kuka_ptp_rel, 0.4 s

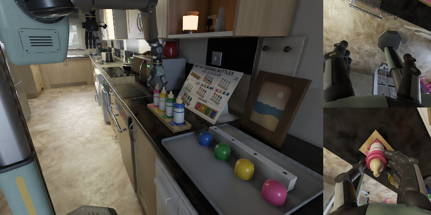R joints 100 -7 -133 62 -53 28 -139, 611 14 1049, 0 0 -100, 56 -83 0, 49, tips 0 -34 144, 23 24 146, 0 32 146, -23 24 146. L joints 158 61 -134 136 -84 32 -116, 364 320 1299, 0 1 -100, 0 -100 -1, 126, tips 0 76 145, 23 -74 147, 0 -74 147, -23 -74 147. Torso joints 930. Base. Camera -18 -794 1331, 59 72 -37, 77 -63 0

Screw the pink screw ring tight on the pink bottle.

R: PTP_REL {A1 -4.51, A2 2.39, A3 9.39, A4 -2.99, A5 -9.30, A6 -6.82, A7 33.15}
R: GRIP(33.7)
R: SET_thumb({thumb_x 0.0, thumb_y 1.5, thumb_z -0.3})
R: SET_index({index_x 0.0, index_y -1.9, index_z -0.2})
R: SET_middle({middle_x 0.0, middle_y -1.6, middle_z 0.0})
R: SET_ring({ring_x 0.0, ring_y -1.4, ring_z -0.1})
